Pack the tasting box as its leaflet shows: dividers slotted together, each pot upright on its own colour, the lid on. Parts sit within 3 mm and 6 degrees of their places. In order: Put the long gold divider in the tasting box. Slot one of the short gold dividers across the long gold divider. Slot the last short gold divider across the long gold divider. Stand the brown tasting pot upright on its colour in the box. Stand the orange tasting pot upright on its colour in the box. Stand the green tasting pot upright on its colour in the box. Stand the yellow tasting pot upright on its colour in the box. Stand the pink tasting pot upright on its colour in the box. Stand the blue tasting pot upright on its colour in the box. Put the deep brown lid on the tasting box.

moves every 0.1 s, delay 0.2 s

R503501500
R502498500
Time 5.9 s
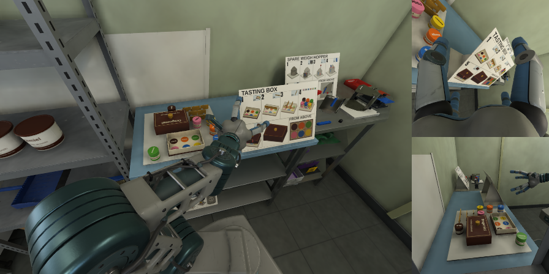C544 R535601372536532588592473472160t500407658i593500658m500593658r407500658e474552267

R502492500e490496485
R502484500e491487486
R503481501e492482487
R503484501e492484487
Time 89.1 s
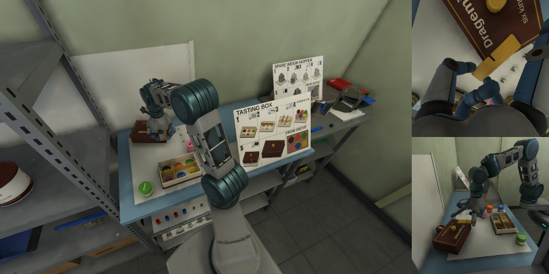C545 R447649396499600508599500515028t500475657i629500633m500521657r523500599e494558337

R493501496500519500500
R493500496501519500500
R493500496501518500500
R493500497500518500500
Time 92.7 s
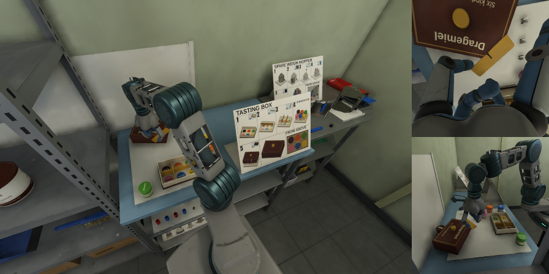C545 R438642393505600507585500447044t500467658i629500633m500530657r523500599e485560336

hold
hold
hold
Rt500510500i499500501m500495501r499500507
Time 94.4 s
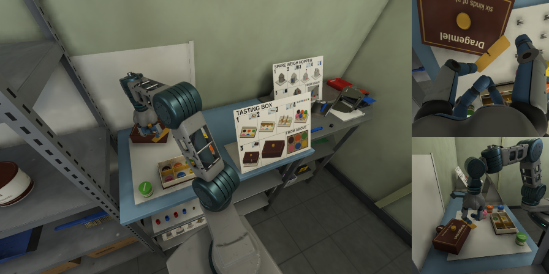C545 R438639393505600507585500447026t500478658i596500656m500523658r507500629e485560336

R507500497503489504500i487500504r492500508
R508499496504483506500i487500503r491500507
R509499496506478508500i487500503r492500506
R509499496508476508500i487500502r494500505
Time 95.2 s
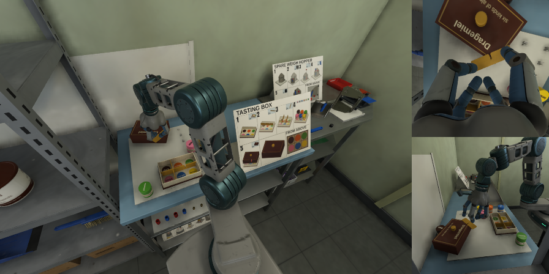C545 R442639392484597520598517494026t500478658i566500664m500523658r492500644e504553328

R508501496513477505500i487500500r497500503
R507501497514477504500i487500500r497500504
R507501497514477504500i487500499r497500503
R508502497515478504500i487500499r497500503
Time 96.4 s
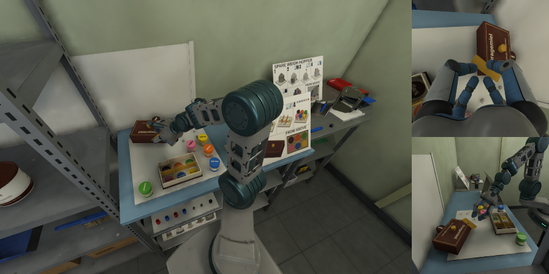C545 R448641391440568542554496584026t500478658i529500662m500523658r481500656e528550321

R502507499523485500500i496500498e498510525
R502508499524486500500i496500498r499500500e498513527
R502508499524487500500i496500498e496518528
R500508499524488500500
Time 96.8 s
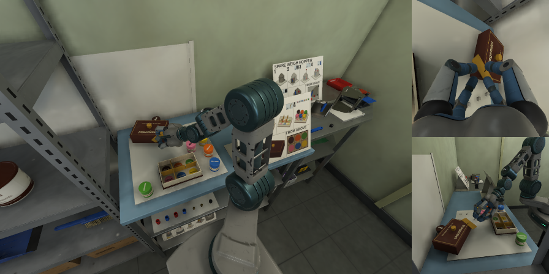C545 R449643391429553547533467588026t500478658i525500660m500523658r478500658e529553327

R500509499522489500500
R500510500517492500500
R501510500511496500500
R500506499505498500500
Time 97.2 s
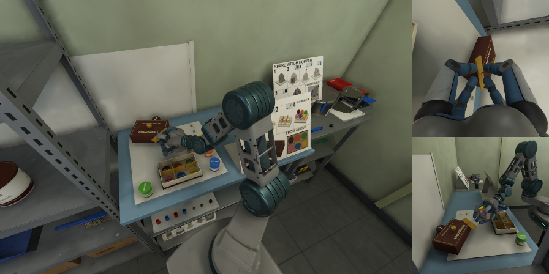C545 R449646391421538549519439577026t500478658i522500658m500523658r478500658e528560336

hold
hold
hold
R499503500t500501500i498500500m500498500r502500500
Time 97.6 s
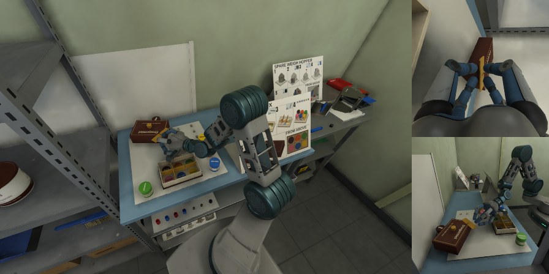C545 R448648391420534549517434573026t500478658i522500658m500523658r478500658e527563338

R497506502
R495506503t500501500
R494504503
R494502502
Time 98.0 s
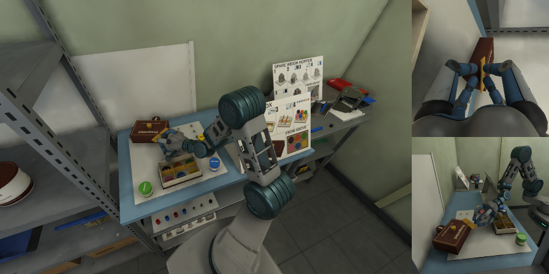C545 R447650392420534549517434573023t500479658i520500658m500521658r479500658e525564340

R494502502
R495501503
R495500503
R496500503
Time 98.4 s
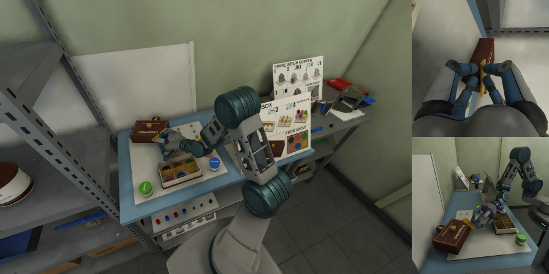C545 R444651393420534549517434573023t500479658i520500658m500521658r480500658e523565341

R497500502
R497500501
R498500500
hold
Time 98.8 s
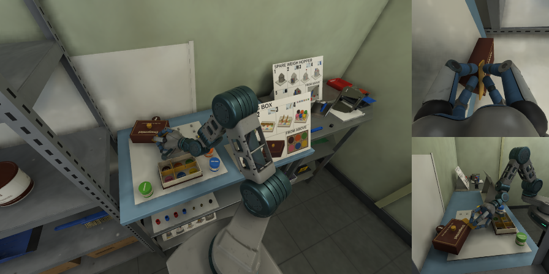C545 R442650395420534549517434573023t500479658i520500658m500521658r480500658e521565342

hold
Rt500506500i494500500m500494500r506500500
hold
Rt500506500i494500500m500494500r506500500
Rt500506500i494500500m500494500r506500500
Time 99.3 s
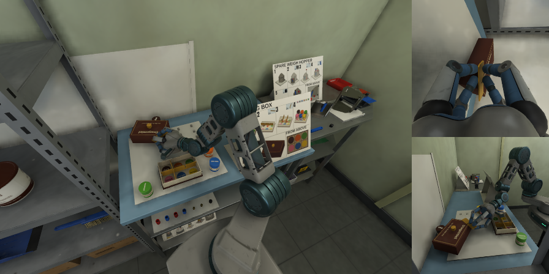C545 R442650395420534549517434573015t500483658i517500658m500517658r483500658e521565342

Rt500504499i498500499m500494499r506500499
Rt500503498i495500497m500495497r504500497
Rt500507496i488500493m500488493r510500494
R500501499t500511493i481500489m500482489r516500490
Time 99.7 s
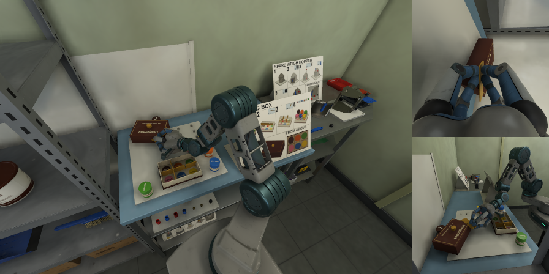C545 R442650395420534549517434573009t500486658i515500658m500514659r487500658e521565342

Rt500512494i481500489m500481489r518500490
Rt500511494
R501500499r516500491
hold
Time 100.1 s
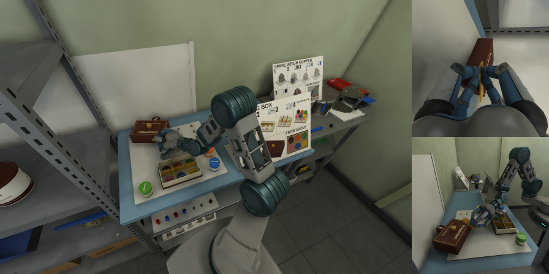C545 R441650395420534549517434573006t500488657i512500657m500513657r488500657e521565342

R501499499
R501499499
R501498499
R501498499
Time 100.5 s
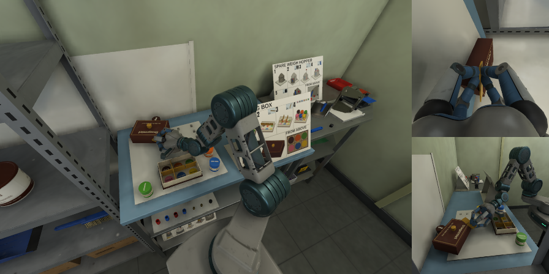C545 R442650395420534549517434573006t500488657i512500657m500513657r488500657e521565341

R501498499
R501498499
R501498499
R501498499
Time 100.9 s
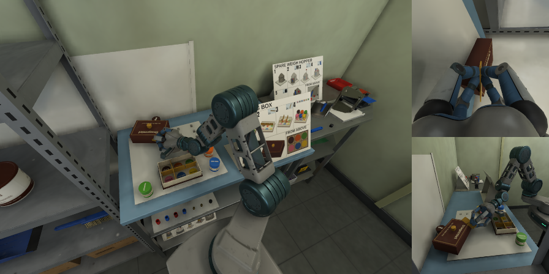C545 R442649395420534549517434573005t500488656i512500657m500512657r488500657e522564341

hold
hold
hold
R501493499
R502486497501500499500
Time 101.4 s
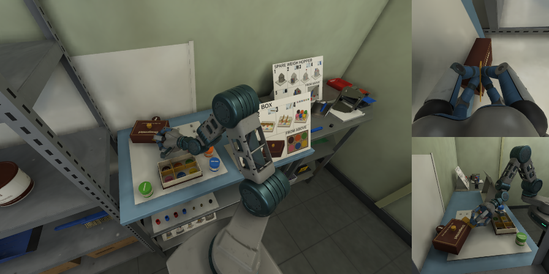C545 R442648395420534549517434573005t500488656i512500657m500512657r488500657e522564340

R509486489501498493500
R517489480501496486500
R522493475501494480500
R524495473501493476500
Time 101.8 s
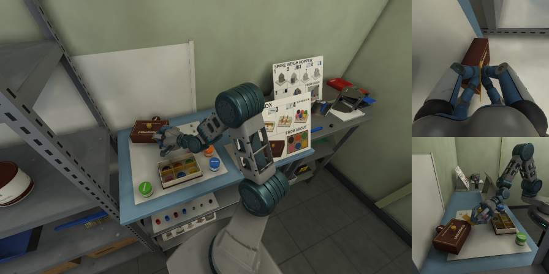C545 R444644392422539548510432573005t500488656i512500657m500512657r488500657e528557332

R524497473500491474500
R523498474499489473500
R521498476498488473500
R520498476498487474500
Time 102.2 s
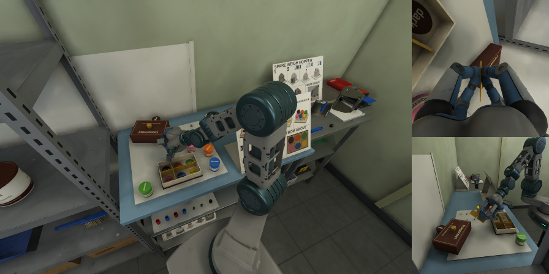C545 R455643382434564540479433571005t500488656i512500657m500512657r488500657e538551316

R520499476497485475500
R520499477495485475500
R519499476494484475500
R520500475494483476500
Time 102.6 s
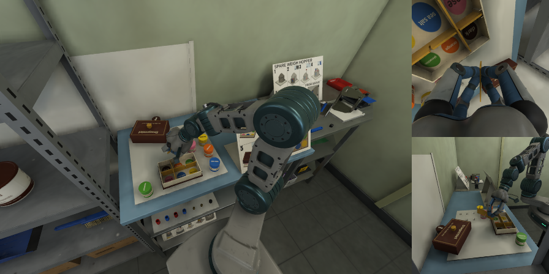C545 R464642372456586527443450565005t500488656i512500657m500512657r488500657e542550311

R521501474492483478500
R522501475491484480500
R521503476492485482500
R519506478493488485500t500509495m501482489
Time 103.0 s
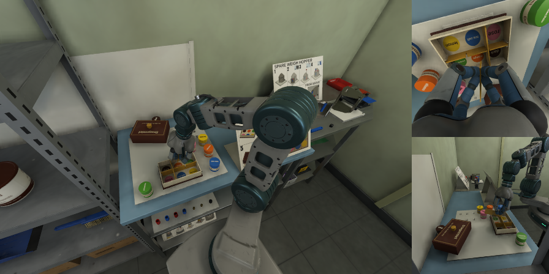C545 R474642361482598510417479552005t500488656i512500657m500512657r488500657e540550312

R512510484495492491500
R507512492497496495500
R504508496
hold
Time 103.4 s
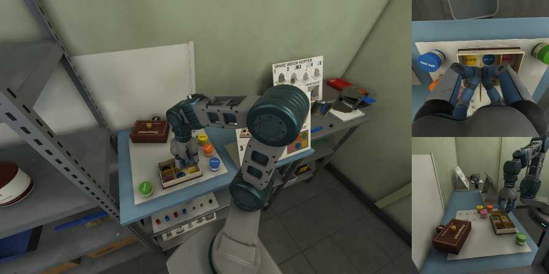C545 R481645354499600501408498540005t500488656i512500657m500512657r488500657e537550314

hold
R500501499
Ri483501490m501482489r516501491
R500503499i483501490m501482489r516501491
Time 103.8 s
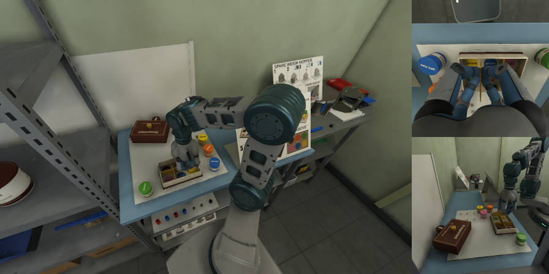C545 R481646353500600500408500539005t500488656i512500657m500512657r488500657e536550314

R499505499i483501490m501482489r515501491
R499508499i483501490m501482489r515501491
R500509498i483501490m501482489r515501491
R502509498i482501490m501482489r515501491
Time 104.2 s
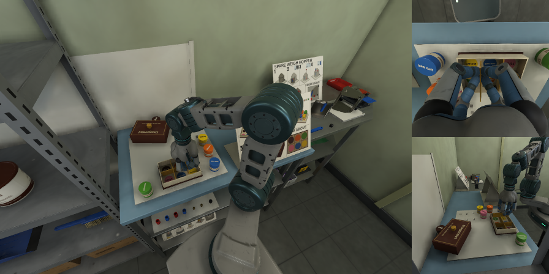C545 R480648353500600500408500539005t500488656i512500657m500512657r489500656e535550315

R501508499i482501490m501482489r515501491
R501505499i482501490m502482489
Ri483501490m502482489
Ri483501490m502482489
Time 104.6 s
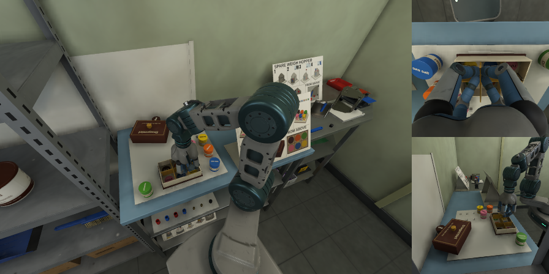C545 R480651353500600500408500539005t500488656i512500657m500512657r489500656e534550315

Ri483501490m502482489
R501501499i483501490m502482489
R501503499i483501490m502482489
R501505499i483501490m502482489
R501506499i483501490m502482489
R501506499i483501490m502482489
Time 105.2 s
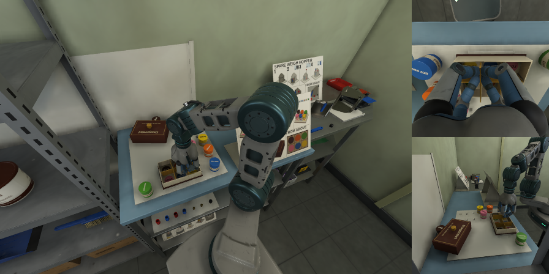C545 R480652353500600500408500539005t500488656i512500657m500512657r489500656e533550316

R501506499i483501490m502482489
R501506498i483501490m502482489r515501492
R501506498i483501490m502482489r515501492
R501506499i483501490m502482489r515501492
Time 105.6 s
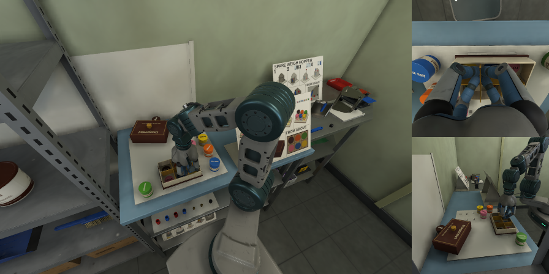C545 R480655353500600500408500539005t500488656i512500657m500512657r489500656e532550317

R501505499i483501490m502482489
Ri483501490m502482489
Ri483501490m502482489
Ri483501490m502482489
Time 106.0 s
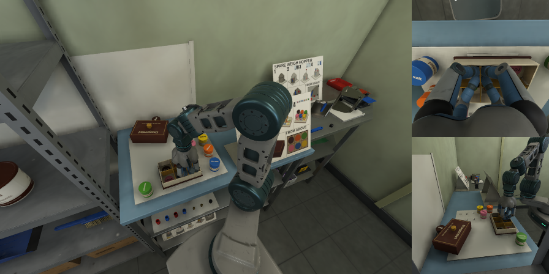C545 R481657353500600500408500539005t500488656i512500657m500512657r488500656e531550317

Rt500502498i491500495m501491494r507500496
Rt500496500i503500500m500503500r497500500
Rt500495500m500503500
Rt500495500i503500500m500503500r497500500
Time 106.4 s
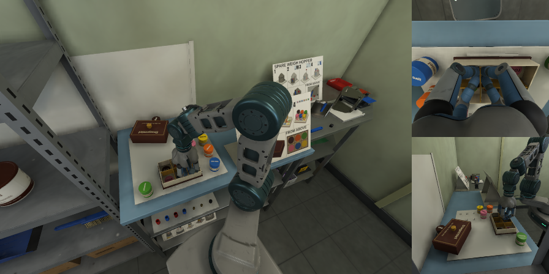C545 R480657353500600500408500539006t500487656i512500657m500513657r488500656e531550317

Rt500497500i503500500m500503500r497500500
Rt500500501i503500500m500503500r497500500
Rt500503501i501500500m500503500r497500500
Rt500504501
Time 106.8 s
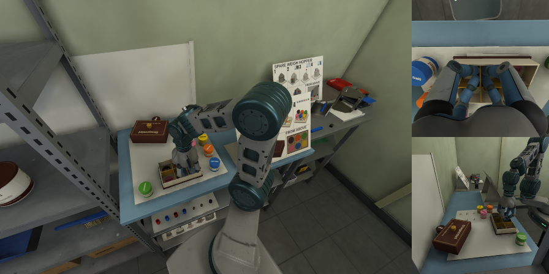C545 R480657353500600500408500539015t500483656i516500657m500516657r484500656e531550317

Rt500504500m500501500
Rt500501500
Rt500500499i499500500
Rt500499499
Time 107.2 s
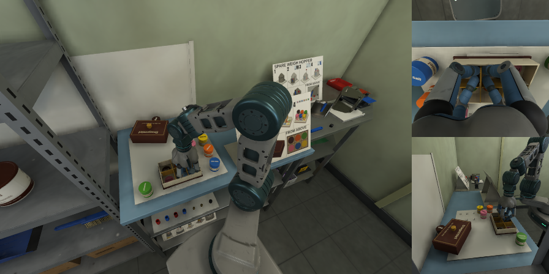C545 R480657353500600500408500539013t500487657i517500657m500519657r482500656e531550317

hold
hold
R501499500
hold
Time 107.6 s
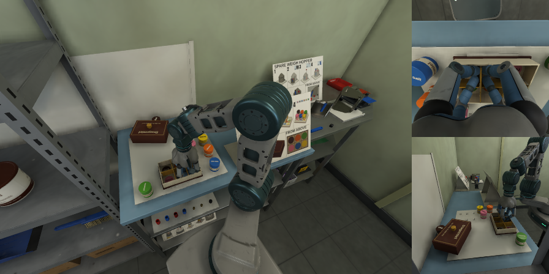C545 R480657353500600500408500539014t500486656i516500657m500519657r482500656e531550317

R500499500
hold
R501501499
hold
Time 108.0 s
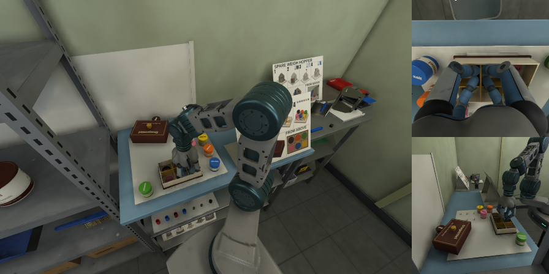C545 R480656353500600500408500539014t500486656i516500657m500519657r482500656e531550317

hold
hold
Rt500496502i502500501m500499501r500500501
Rt500496501m500497500
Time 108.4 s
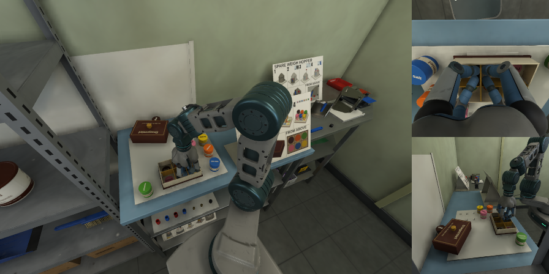C545 R480656353500600500408500539014t500486656i516500657m500519657r482500656e531550317

Rt500497501m500497500
Ri501500500m500499500
Rm500501501
hold
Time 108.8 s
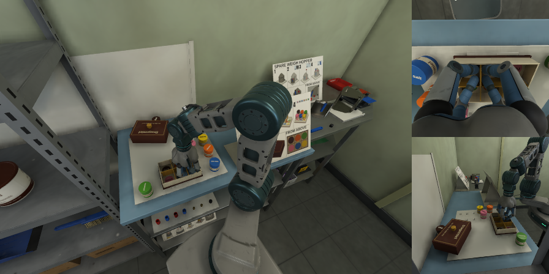C545 R480656353500600500408500539015t500482657i517500658m500516657r482500657e531550317

hold
Rm500501500
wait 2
R500498499
R500495499
R501491499
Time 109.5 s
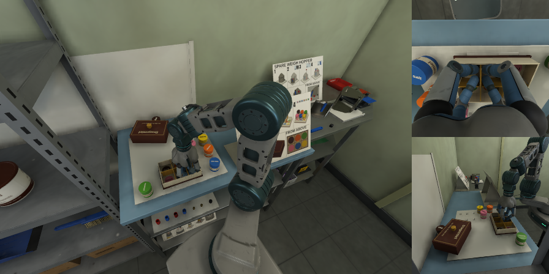C545 R480656353500600500408500539017t500482657i518500658m500518658r482500657e531550317

R501487499
R501483499
R501483499
R501490498
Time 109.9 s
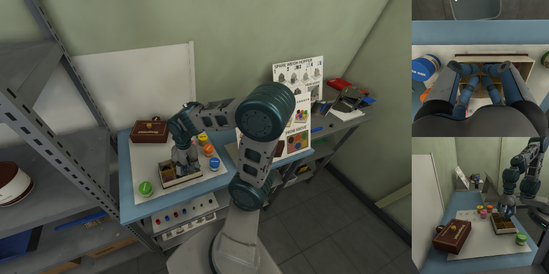C545 R480651353500600500408500539017t500482657i518500658m500518658r482500657e534550315

hold
R500500499
hold
Rt500496499i503500500m500503500r503500500
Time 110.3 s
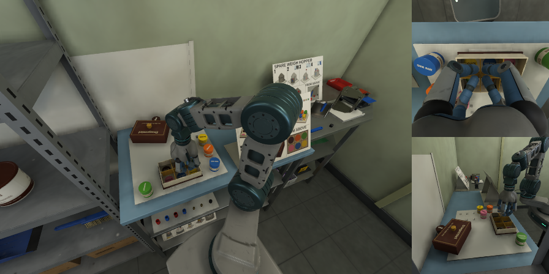C545 R480648353500600500408500539017t500482657i518500658m500518658r482500657e535550314

Rr507500497
Rt500496499i508500503m500503500r507500497
Rt500495499i508500503m500503500r507500497
Rt500495500i508500503m500503500r507500497
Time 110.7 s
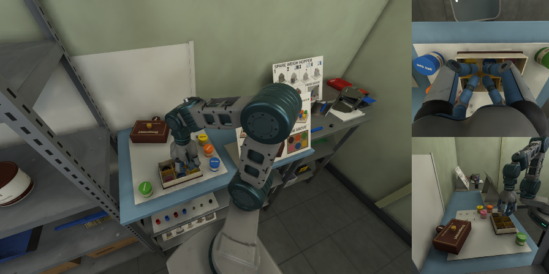C545 R480648353500600500408500539022t500479657i520500658m500520658r486500656e535550314

Rt500493500i508500502m500503499r507500496
Rt500492501i508500502m500503500r507500496
Rt500492501i508500502m500503500r507500496
Rt500491501i508500502m500503500r507500496
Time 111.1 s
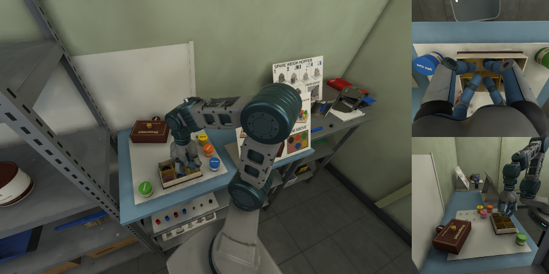C545 R480648353500600500408500539032t500472656i529500661m500523657r494500652e535550314

Ri508500502m500503500r507500496
Ri508500501m500503499r507500495
Ri508500501m500503499r506500495
Rt500499500i507500500m500503499r506500495
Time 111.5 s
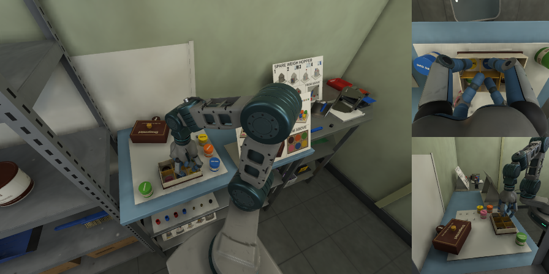C545 R480648353500600500408500539045t500462657i539500663m500527657r502500648e535550314

R501499499i511500500m500507500r509500492
R501492499i510500500m500508501r509500492
R499485501501501500500i510500500m500509501r509500492
R489484513503510502500i510500499r508500491
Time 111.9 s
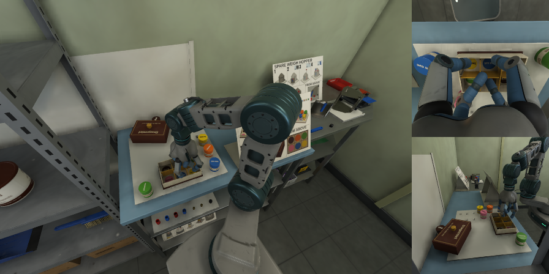C545 R480647353500600500408500539052t500461657i549500664m500532656r510500641e536550314

R477487526506521504500i509500499r507500491
R471492533507529506500i509500499r505500493
R470494534508533508500i509500499r504500494
R472495533508534510500i509500498r503500495e477504517
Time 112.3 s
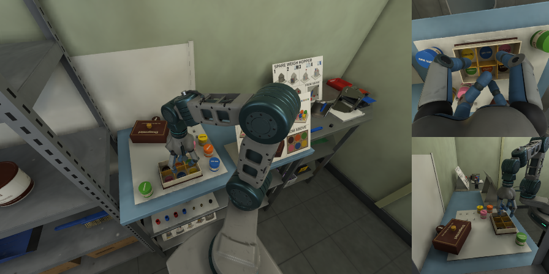C545 R473641361497600506418494557059t500461657i560500663m500539657r519500631e531550316

R473496531508534512500i509500498r502500495
R476496529508535514500i508500498r501500496
R475496528507534515500i509500498r501500496
R475497527506533516500i509500497r501500496
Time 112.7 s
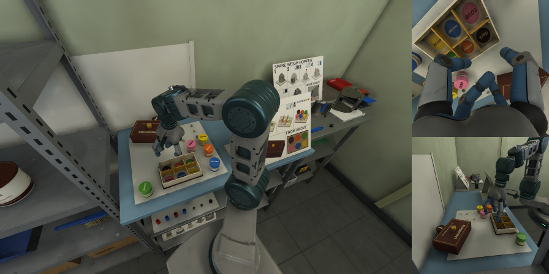C545 R461638376489597520458477588059t500461657i570500661m500539657r523500625e524551320

R476497528505533517500i509500497r501500496
R476497527504533518500i507500498r501500496
R476497527504532520500r501500496
R475497528503531521500r500500496
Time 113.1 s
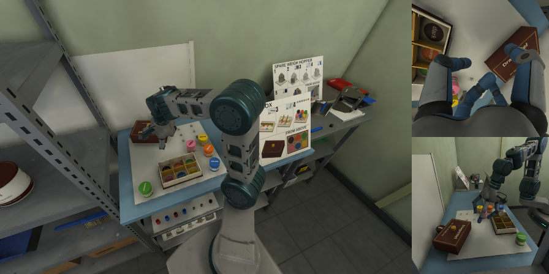C545 R449637388481592535511467594059t500461657i580500658m500539657r524500620e517552323

R475497530502530522500r500500496
R473497531502529523500r500500496
R472497531502527523500r500500496
R474499530501523521500r500500496
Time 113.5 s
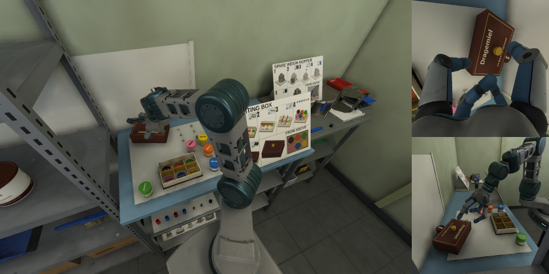C545 R438635402473584548560475576059t500461657i583500658m500539657r524500615e509554327

R477501526501518518500r500500496
R484505519500512513500r500500496
R490508511500507508500r500500495
R496506505501504504500r500500495
